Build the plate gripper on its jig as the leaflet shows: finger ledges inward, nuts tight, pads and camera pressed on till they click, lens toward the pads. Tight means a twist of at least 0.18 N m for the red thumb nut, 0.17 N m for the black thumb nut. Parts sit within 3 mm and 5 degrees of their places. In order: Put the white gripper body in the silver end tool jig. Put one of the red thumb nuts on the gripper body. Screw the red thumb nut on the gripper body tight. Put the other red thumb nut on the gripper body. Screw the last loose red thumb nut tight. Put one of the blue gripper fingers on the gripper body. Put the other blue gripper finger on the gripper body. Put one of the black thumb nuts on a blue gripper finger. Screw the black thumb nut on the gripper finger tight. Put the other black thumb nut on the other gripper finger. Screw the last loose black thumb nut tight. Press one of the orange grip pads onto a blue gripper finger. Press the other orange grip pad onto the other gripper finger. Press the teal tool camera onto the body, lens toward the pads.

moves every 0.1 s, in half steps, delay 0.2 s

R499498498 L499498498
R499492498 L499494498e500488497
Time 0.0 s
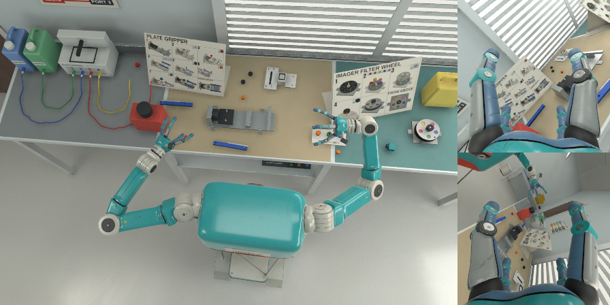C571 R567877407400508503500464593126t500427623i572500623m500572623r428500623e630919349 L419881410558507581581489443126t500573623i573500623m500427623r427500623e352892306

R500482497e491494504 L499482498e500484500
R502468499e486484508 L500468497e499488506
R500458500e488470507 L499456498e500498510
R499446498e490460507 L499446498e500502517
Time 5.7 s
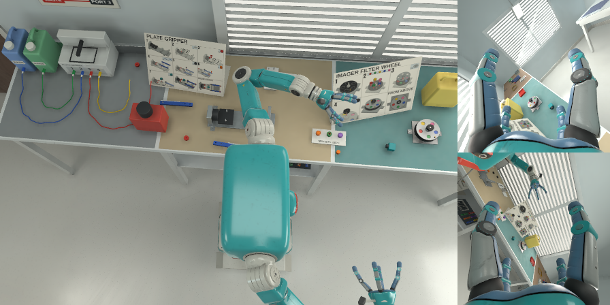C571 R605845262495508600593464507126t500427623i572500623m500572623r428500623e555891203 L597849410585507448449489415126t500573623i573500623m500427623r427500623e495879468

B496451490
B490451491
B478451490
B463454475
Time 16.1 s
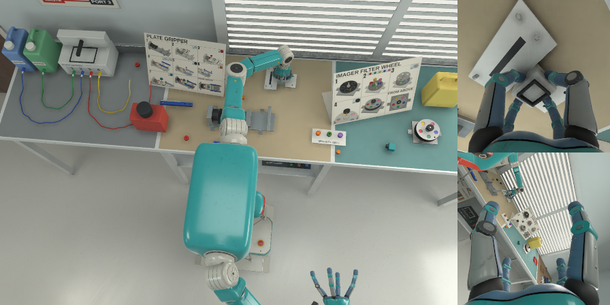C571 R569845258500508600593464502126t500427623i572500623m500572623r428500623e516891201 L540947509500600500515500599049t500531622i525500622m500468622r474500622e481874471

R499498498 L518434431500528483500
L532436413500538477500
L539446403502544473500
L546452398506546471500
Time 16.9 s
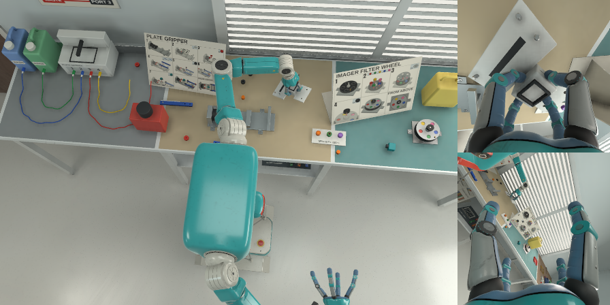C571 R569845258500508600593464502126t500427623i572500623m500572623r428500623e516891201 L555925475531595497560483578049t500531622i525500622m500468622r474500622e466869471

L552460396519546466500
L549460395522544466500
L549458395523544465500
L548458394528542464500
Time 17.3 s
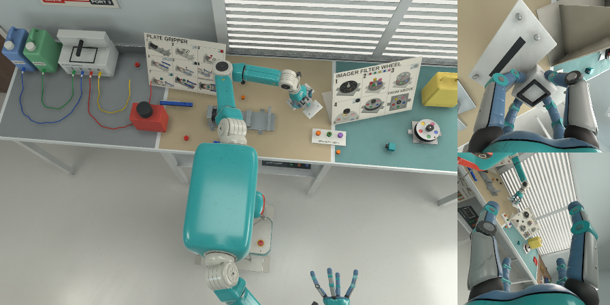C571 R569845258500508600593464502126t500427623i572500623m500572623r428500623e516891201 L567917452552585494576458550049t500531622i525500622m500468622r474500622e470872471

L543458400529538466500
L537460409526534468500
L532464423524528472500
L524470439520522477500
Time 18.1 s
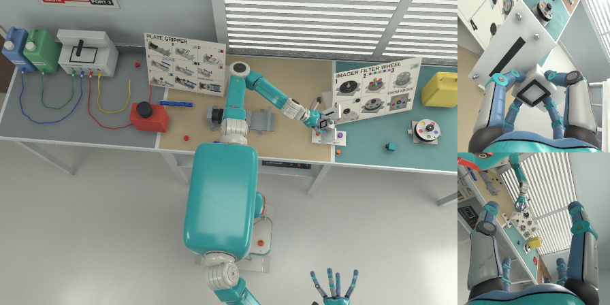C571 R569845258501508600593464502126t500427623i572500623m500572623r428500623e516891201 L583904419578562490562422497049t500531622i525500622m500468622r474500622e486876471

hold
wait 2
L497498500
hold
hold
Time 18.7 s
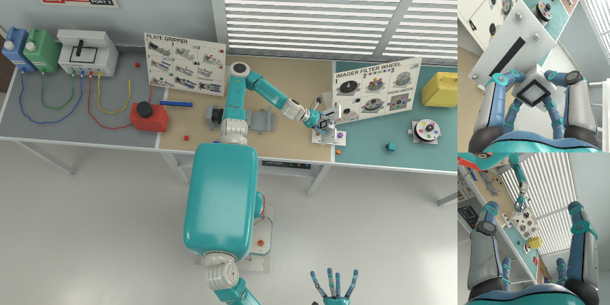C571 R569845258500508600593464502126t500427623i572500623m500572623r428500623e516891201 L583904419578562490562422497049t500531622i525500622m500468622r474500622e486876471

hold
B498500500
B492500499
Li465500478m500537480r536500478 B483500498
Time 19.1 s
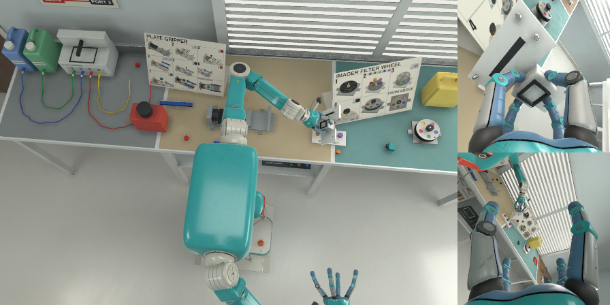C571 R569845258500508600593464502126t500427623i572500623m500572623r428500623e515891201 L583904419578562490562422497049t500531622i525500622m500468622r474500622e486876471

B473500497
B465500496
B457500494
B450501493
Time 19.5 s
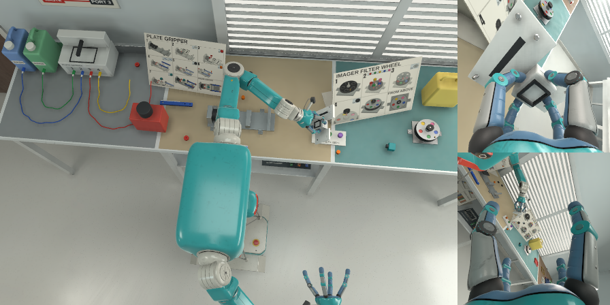C571 R557845259500508600593464502126t500427623i572500623m500572623r428500623e504891202 L572904420578562490562422497049t500531622i525500622m500468622r474500622e475876472

B444501492
B438500494
B434500494
B432500492
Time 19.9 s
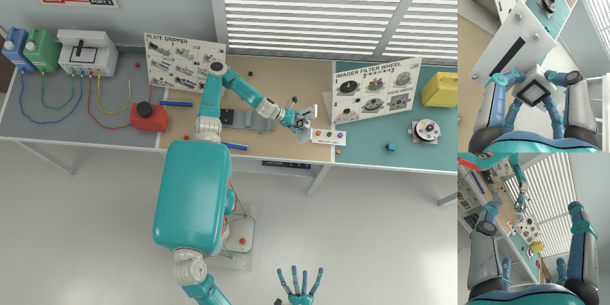C571 R533845260502508600593464501126t500427623i572500623m500572623r428500623e478891204 L549904421577562488562422496049t500531622i525500622m500468622r474500622e453876474

B431500491
L498496501 B431500491
B432500491
B435500490
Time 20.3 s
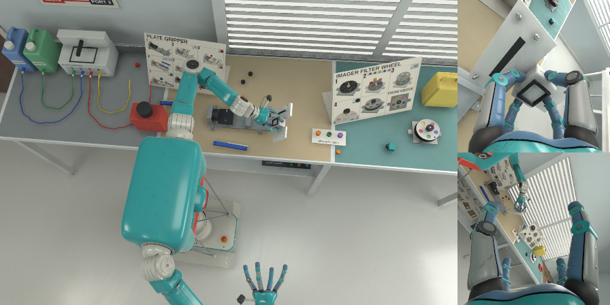C571 R502845263504508600593464500126t500427623i572500623m500572623r428500623e447891208 L521904424577562487562422496049t500531622i525500622m500468622r474500622e425876478

B439500490
B444500490
B450500490
B457500491
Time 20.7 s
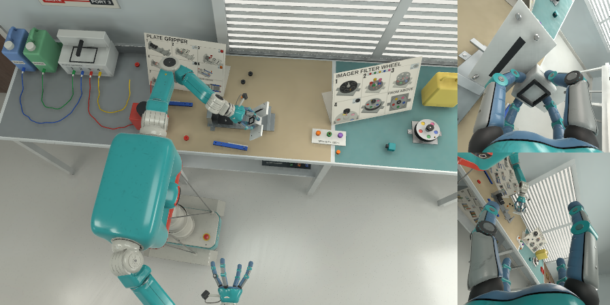C571 R475845265505508600593463498126t500427623i572500623m500572623r428500623e419891211 L496904426577562486562422495049t500531622i525500622m500468622r474500622e401876482

B467500491
B475500491
B484500493
B492500496
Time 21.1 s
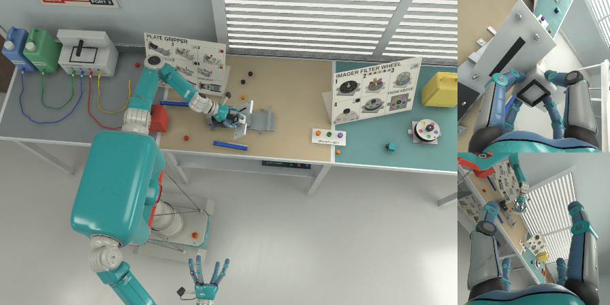C571 R458845267506508600593463497126t500427623i572500623m500572623r428500623e403891213 L481904427577562485562422494049t500531622i525500622m500468622r474500622e388876484

B490500506
B480500521
B475500530
R485494504 B480501525
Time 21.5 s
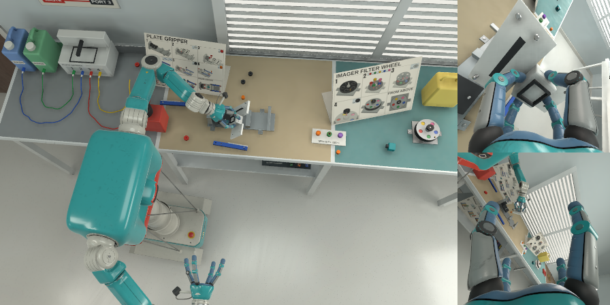C571 R456846269504508600593464499126t500427623i572500623m500572623r428500623e399891214 L475905430577563487563422495049t500531622i525500622m500468622r474500622e379876485

L498496501
L512500499
R515502496 L512500496
R495496496
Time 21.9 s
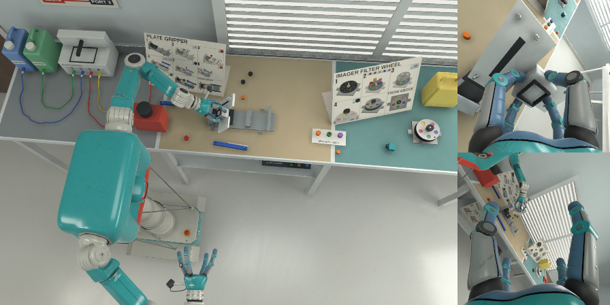C571 R452845274500508600593464503126t500427623i572500623m500572623r428500623e399891217 L465904436578562490562422498049t500531622i525500622m500468622r474500622e367876486

hold
hold
hold
hold
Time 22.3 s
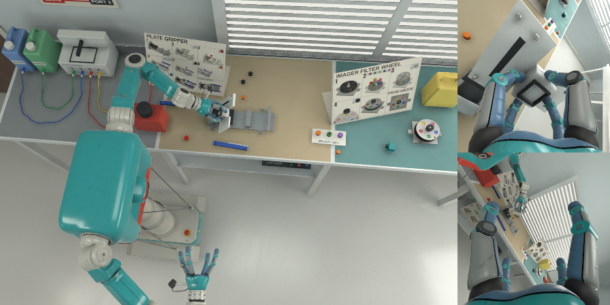C571 R452845274499508600593463503126t500427623i572500623m500572623r428500623e400891217 L464904436578562490562422498049t500531622i525500622m500468622r474500622e367876486

hold
L506506505514512509500 B500500500
L523518508530524520500
L534526512540534527500
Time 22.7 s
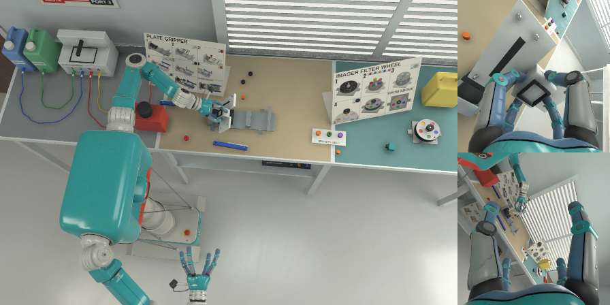C571 R452845274499508600593463503126t500427623i572500623m500572623r428500623e400891217 L465905436576565490564424493049t500531622i525500622m500468622r474500622e369874487

L533528518544544532500
L531528524547556539500e578470487
L531528524547564542500
L530524523543572543500
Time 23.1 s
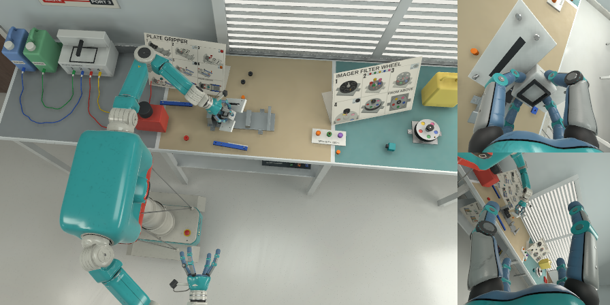C571 R452845274500508600593463503126t500427623i572500623m500572623r428500623e400891217 L472913440554584493571450449049t500531622i525500622m500468622r474500622e385862486

L529518526537576542500
L523514528529578538500
L519512526522576533500
L515512524516568528500
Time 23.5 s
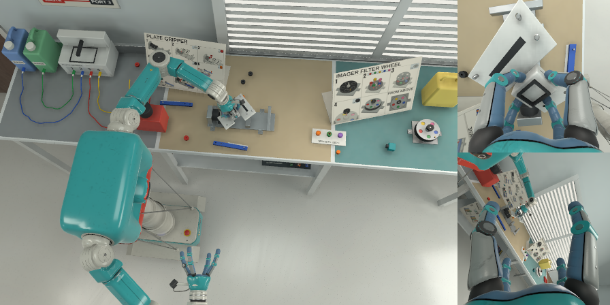C571 R452845274500508600593464503126t500427623i572500623m500572623r428500623e400891217 L477919446521598496539488409049t500531622i525500622m500468622r474500622e401866480

L513512520510558523500
L509514516505544516500
L508514511504530509500
L502508506502514503500
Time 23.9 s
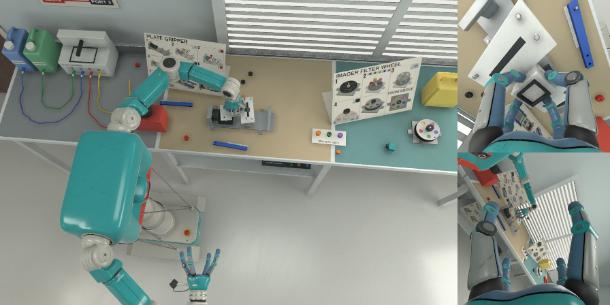C571 R452845274499508600593464503126t500427623i572500623m500572623r428500623e400891217 L480923450502600499498499400049t500531622i525500622m500468622r474500622e411868474

L498500501500504500500i465500479m499537479
hold
hold
hold
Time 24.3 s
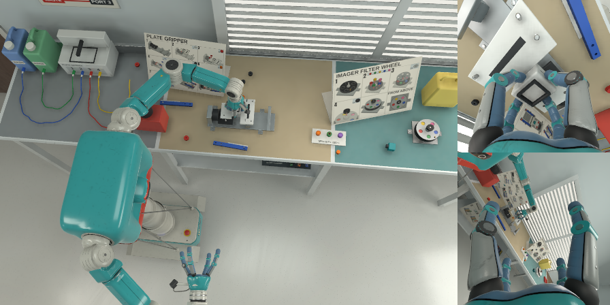C571 R452845274499508600593464503126t500427623i572500623m500572623r428500623e400891217 L481925451500600499491499400049t500531622i525500622m500468622r474500622e412869473

L503506498
L505520496500502500500
L505528496
L500528497
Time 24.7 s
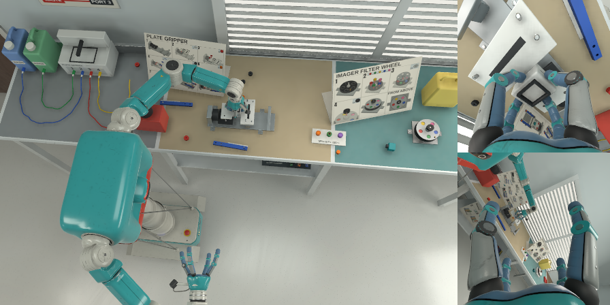C571 R452845274499508600593464503126t500427623i572500623m500572623r428500623e400891217 L481927451500600500491500400049t500531622i525500622m500468622r474500622e412870473

L497522500
L497514500
L497506500
hold
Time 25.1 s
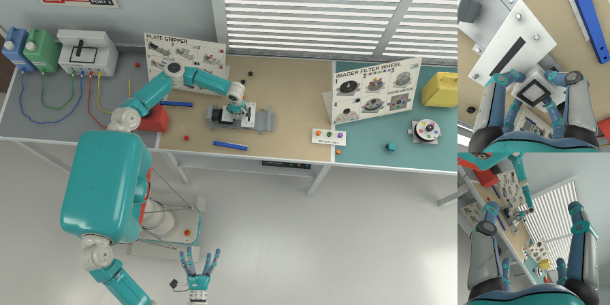C571 R452845274499508600593464503126t500427623i572500623m500572623r428500623e400891217 L482933451500600499491499400049t500531622i525500622m500468622r474500622e413873472

hold
hold
hold
L500494500
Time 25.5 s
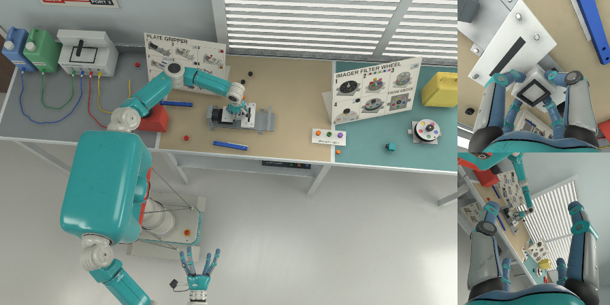C571 R452845274499508600593464503126t500427623i572500623m500572623r428500623e400891217 L482934451500600499491499400049t500531622i525500622m500468622r474500622e413873472

hold
L499498498
L497502500
L497502500
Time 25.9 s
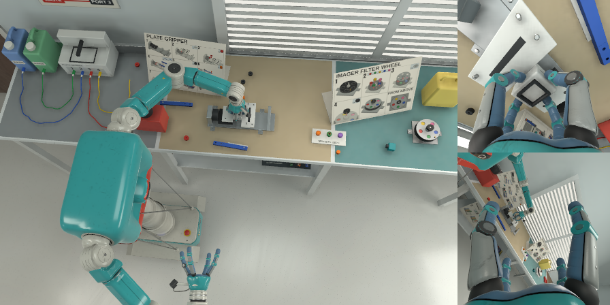C571 R452845274499508600593464503126t500427623i572500623m500572623r428500623e400891217 L482934451500600499491499400049t500531622i525500622m500468622r474500622e413873471

L498500501
L498500501
L497500500
L499500498
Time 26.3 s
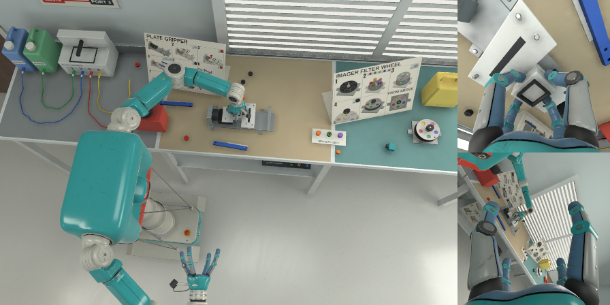C571 R452845274499508600593464503126t500427623i572500623m500572623r428500623e400891217 L482936451500600499491499400049t500531622i525500622m500468622r474500622e413873471

L500502500
L500504500
L497504500
L497504500
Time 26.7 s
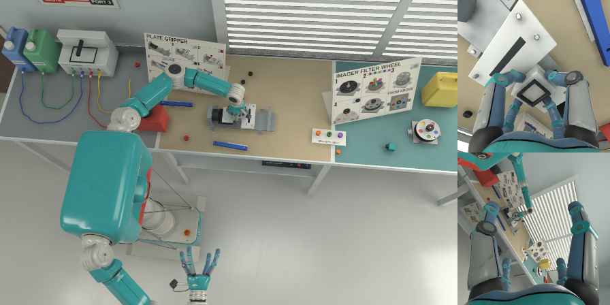C571 R452845274499508600593464503126t500427623i572500623m500572623r428500623e400891217 L482937451499600499491499400049t500531622i525500622m500468622r474500622e413874471

L497504500
L500504500
L500502500
L499502498
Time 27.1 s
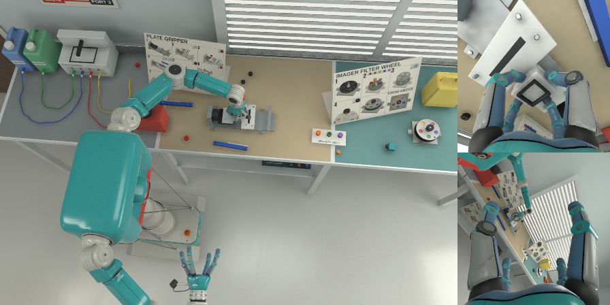C571 R452845274499508600593464503126t500427623i572500623m500572623r428500623e400891217 L482939451500600499491499400049t500531622i525500622m500468622r474500622e413875471

L497504500
hold
hold
hold
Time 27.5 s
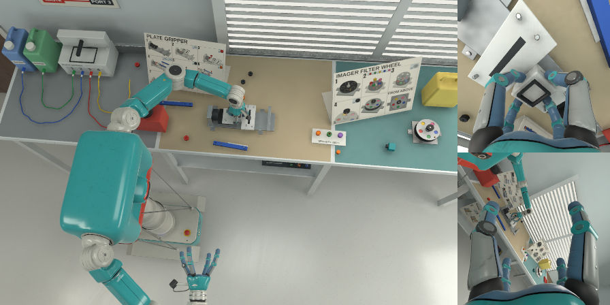C571 R452845274499508600593464503126t500427623i572500623m500572623r428500623e400891217 L482940451500600499491499400049t500531622i525500622m500468622r474500622e413876471

L498496501
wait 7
L497498500t500481492i474500487m499528487r527500487
L499500498t500494499i492500498m500509498r509500498
L499502498t500501500i501500500m500499500r499500500
Lt500502500i502500500m500498500r498500500
Lt500503500i503500500m500498500r497500500
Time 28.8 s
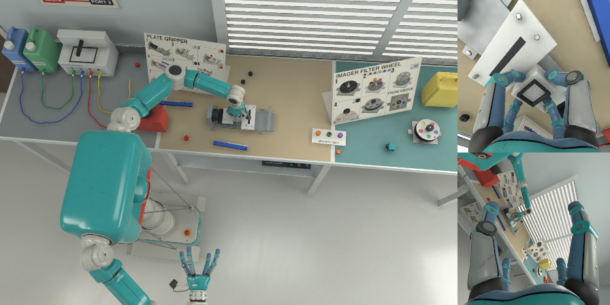C571 R452845274499508600593463503126t500427623i572500623m500572623r428500623e400891217 L482940451500600500491500400052t500532623i527500623m500467622r473500623e413876471

Lt500504500i505500500m500497500r496500500
Lt500506500i511500500m500493501r489500500
Lt500503500i509500500r491500500
Lm500498500
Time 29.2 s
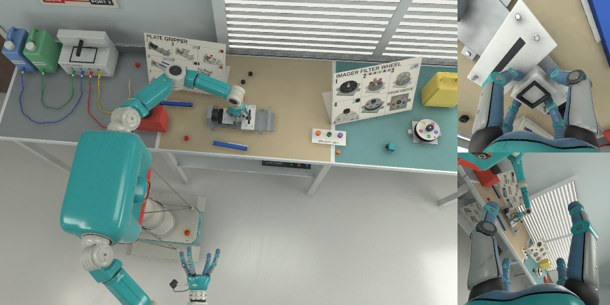C571 R452845274499508600593464503126t500427623i572500623m500572623r428500623e400891217 L482941450500600499491499400061t500537623i532500623m500463622r468500623e413876470

Lm500501500
hold
Lt500501500i501500500
hold
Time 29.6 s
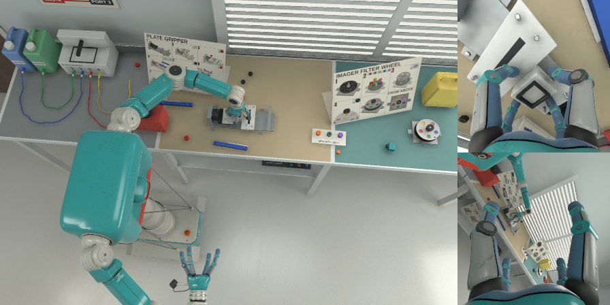C571 R452845274499508600593464503126t500427623i572500623m500572623r428500623e400891217 L482941450500600499491499400064t500538623i538500623m500461623r462500623e413876470

hold
L498474501
L497450500499500498500
L498432494498496494500
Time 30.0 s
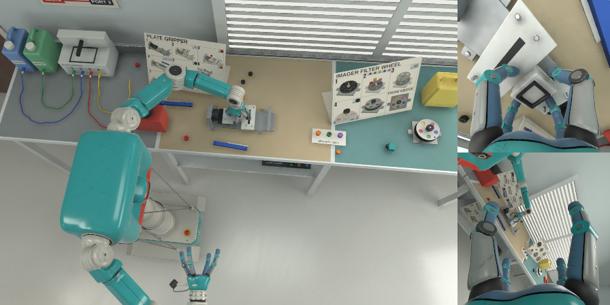C571 R452845274499508600593464503126t500427623i572500623m500572623r428500623e400891217 L482939451500600499491499400064t500539623i539500623m500461623r461500623e413875471

L496428488496488488500
L495444474490474473500
L495468461481462459500
L495488454473456455500
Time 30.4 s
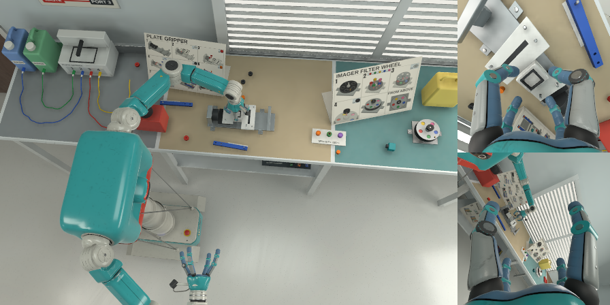C571 R452845274499508600593464503126t500427623i572500623m500572623r428500623e400891217 L482926447511599496501496400064t500539623i539500623m500461623r461500623e408869475

L495498454468454454500
L491502454463456455500
L487502457460460457500e438532517
L483502460458464461500e437548510
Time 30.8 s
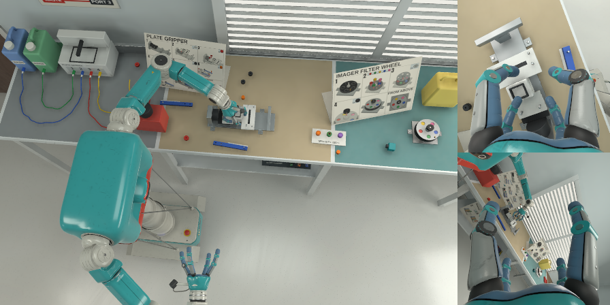C571 R452845274499508600593464504126t500427623i572500623m500572623r428500623e400891217 L482925437547587485528470409064t500539623i539500623m500461623r461500623e395870482

L482500466461470465500e438562501
L482498473466476471500
L484496479472482479500
L492496489483490488500
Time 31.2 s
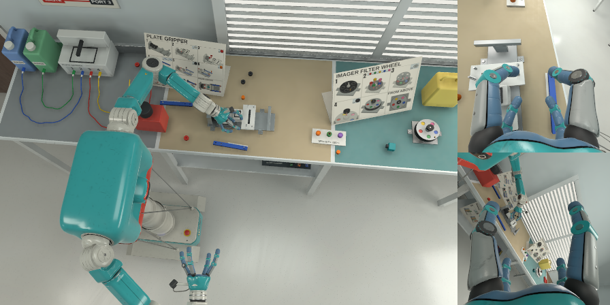C571 R452845274499508600593464504126t500427623i572500623m500572623r428500623e400891217 L479924429571566477535438430064t500539623i539500623m500461623r461500623e382882483

hold
hold
hold
hold
